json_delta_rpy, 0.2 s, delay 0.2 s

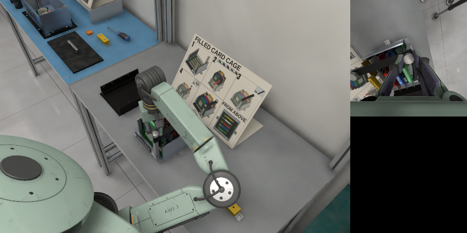R 596 46 164, 0 0 -100, -72 69 0, 23. Base. Camera 75 -324 989, 57 32 -76, 48 -88 0

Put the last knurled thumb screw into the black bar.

{"arm": {"position": {"x": -0.4, "y": -0.7, "z": 0.2}, "grip": 0.00}}
